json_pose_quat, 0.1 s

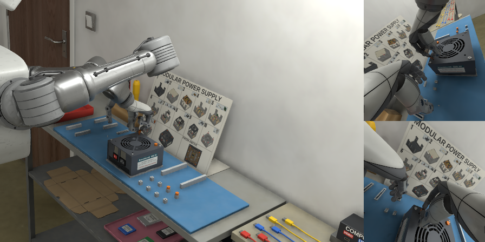R 640 45 117, 7 2 -100, 97 -22 6, 0, tips 18 41 122, 19 61 124, 7 48 69, -11 46 62. L 635 165 107, 0 0 -100, -63 78 0, 62, tips 12 -12 134, 25 -90 135, 6 -90 135, -11 -90 131. Base. Camera -435 -1270 922, 64 65 -41, 74 -67 9
{"right": {"position": [0.640, 0.045, 0.117], "rotation": [0.012, 0.781, 0.623, 0.033], "gripper": 0.000, "thumb": [0.018, 0.041, 0.122], "index": [0.019, 0.061, 0.124], "middle": [0.007, 0.048, 0.069], "ring": [-0.011, 0.046, 0.062]}, "left": {"position": [0.635, 0.165, 0.107], "rotation": [0.000, -0.335, 0.942, 0.002], "gripper": 0.062, "thumb": [0.012, -0.012, 0.134], "index": [0.025, -0.090, 0.135], "middle": [0.006, -0.090, 0.135], "ring": [-0.011, -0.090, 0.131]}, "base": [0.000, 0.000, 0.000]}

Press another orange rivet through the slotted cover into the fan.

{"right": {"position": [0.640, 0.045, 0.113], "gripper": 0.001, "thumb": [0.017, 0.045, 0.120], "index": [0.019, 0.057, 0.122], "middle": [0.007, 0.048, 0.070]}, "left": {"gripper": 0.061, "index": [0.025, -0.089, 0.136]}}
